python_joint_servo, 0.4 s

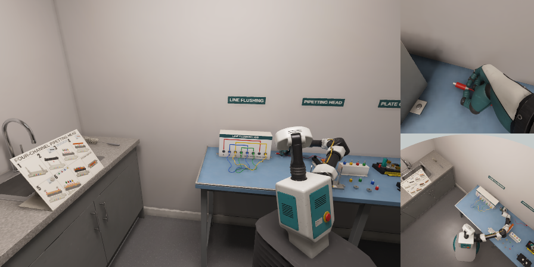R joints -12 111 70 -54 26 -150, 599 -563 -4, 32 32 -89, 70 -71 0, 1, tips 18 35 106, 19 58 108, 6 43 74, -10 40 66, -21 39 59. Torso joints 135. Base. Camera -364 786 746, 80 -48 -34, -52 -86 0
arm.servo_j([-0.209, 1.935, 1.229, -0.937, 0.450, -2.625])
arm.gripper.move(0.001)
arm.move_thumb(0.018, 0.035, 0.106)
arm.move_index(0.019, 0.058, 0.108)
arm.move_middle(0.006, 0.043, 0.074)
arm.move_ring(-0.010, 0.040, 0.066)
arm.move_little(-0.021, 0.039, 0.059)
torso.move(0.135)
base.move(0.000, 0.000, 0.000)

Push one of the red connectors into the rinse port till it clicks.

arm.servo_j([-0.212, 1.933, 1.230, -0.936, 0.449, -2.626])
arm.move_thumb(0.018, 0.035, 0.105)
arm.move_index(0.019, 0.056, 0.107)
